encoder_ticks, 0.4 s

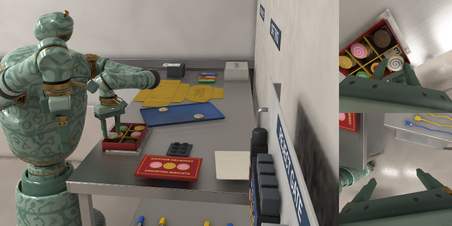R joints 128 31 -87 25 147 -150 10, 641 -438 269, 0 1 -100, 71 -70 -1, 110. L joints 99 12 -78 111 -139 128 28, 421 -3 71, 0 0 -100, -41 -91 0, 46. Torso joints 181. Base. Camera 1315 -1041 651, -48 80 -35, 86 50 -3
3509,2405,1063,2335,3717,342,2159,110,3169,2188,1157,3312,464,3502,2365,46,181,0,0,2048

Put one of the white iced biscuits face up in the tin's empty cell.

3509,2406,1063,2337,3718,342,2160,110,3132,2194,1130,3311,438,3467,2375,44,181,0,0,2048
